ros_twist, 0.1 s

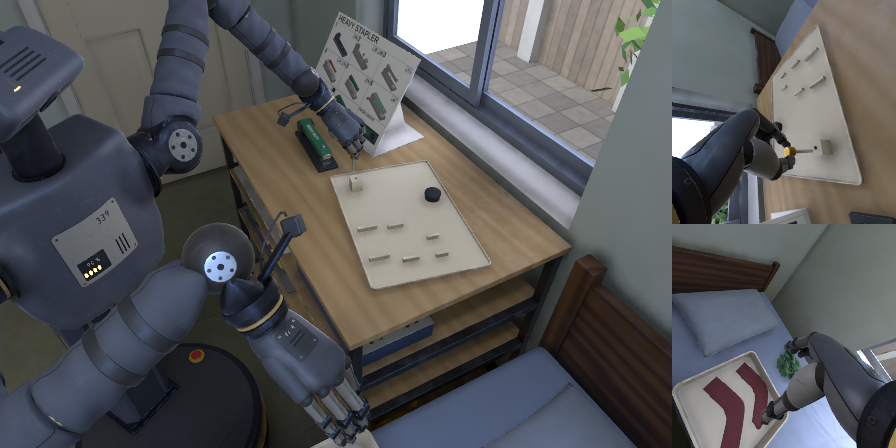R 610 -38 310, 0 0 -100, 100 0 0, 96, tips 15 -12 123, 21 106 124, 4 106 125, -13 107 122, -28 104 102. L 244 633 120, 13 38 -92, -95 32 0, 4, tips 15 -32 124, 17 -57 126, 7 -45 63, -10 -42 57, -22 -41 51. Base. Camera 806 -273 880, -41 60 -69, 84 54 -3

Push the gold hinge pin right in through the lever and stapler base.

right_twist: {linear: {x: 0.000, y: 0.000, z: 0.000}, angular: {x: 0.00, y: 0.00, z: 0.00}}
right_gripper: {position: 0.096}
right_thumb: {thumb_x: 0.000, thumb_y: 0.000, thumb_z: 0.000}
right_index: {index_x: 0.000, index_y: 0.000, index_z: 0.000}
right_middle: {middle_x: 0.000, middle_y: 0.000, middle_z: 0.000}
right_ring: {ring_x: 0.000, ring_y: 0.000, ring_z: 0.000}
right_little: {little_x: 0.000, little_y: 0.000, little_z: 0.000}
left_twist: {linear: {x: -0.095, y: 0.020, z: 0.037}, angular: {x: -0.44, y: 0.18, z: 0.82}}
left_gripper: {position: 0.000}
left_thumb: {thumb_x: 0.011, thumb_y: 0.004, thumb_z: 0.005}
left_index: {index_x: 0.000, index_y: 0.000, index_z: 0.000}
left_middle: {middle_x: 0.000, middle_y: 0.000, middle_z: 0.000}
left_ring: {ring_x: 0.000, ring_y: 0.000, ring_z: 0.000}
left_little: {little_x: -0.004, little_y: -0.012, little_z: -0.001}
cmd_vel: {linear: {x: 0.000, y: 0.000}, angular: {z: 0.00}}
